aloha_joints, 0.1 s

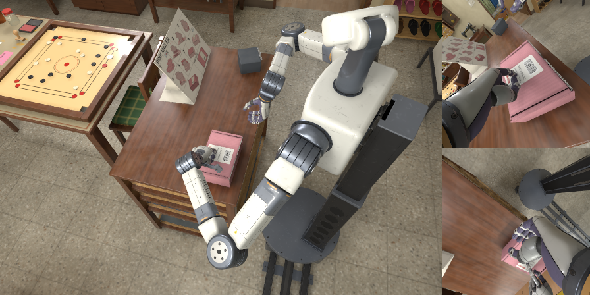R joints 72 24 -87 133 -121 97 85, 384 -20 999, 74 27 -61, -58 -21 -79, 21, tips 15 29 124, 21 65 125, 4 65 125, -12 65 121, -27 67 109. L joints 8 59 -22 116 82 -63 -43, 415 242 898, 1 -3 -100, -34 94 -4, 0, tips 33 -78 95, 29 -110 121, 5 -40 64, -10 -37 59, -22 -38 54. Torso joints 760. Base. Camera -38 652 1965, 36 -40 -84, -81 -59 -7
[0.138, 1.022, -0.376, 2.016, 1.436, -1.096, -0.744, 0.00, 0.033, -0.078, 0.095, 0.029, -0.110, 0.121, 0.005, -0.040, 0.064, -0.010, -0.037, 0.059, -0.022, -0.038, 0.054, 1.251, 0.414, -1.516, 2.321, -2.103, 1.701, 1.492, 0.21, 0.015, 0.029, 0.124, 0.021, 0.065, 0.125, 0.004, 0.065, 0.125, -0.012, 0.065, 0.121, -0.027, 0.067, 0.109, 0.760, 0.000, 0.000, 0.000]

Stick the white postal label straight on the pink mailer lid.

[0.155, 1.021, -0.393, 2.018, 1.405, -1.118, -0.720, 0.00, 0.033, -0.078, 0.094, 0.027, -0.101, 0.125, 0.005, -0.040, 0.064, -0.009, -0.037, 0.059, -0.022, -0.038, 0.054, 1.251, 0.414, -1.515, 2.318, -2.102, 1.701, 1.490, 0.22, 0.015, 0.030, 0.124, 0.021, 0.065, 0.125, 0.004, 0.066, 0.125, -0.012, 0.065, 0.121, -0.027, 0.068, 0.109, 0.759, 0.000, 0.000, 0.000]
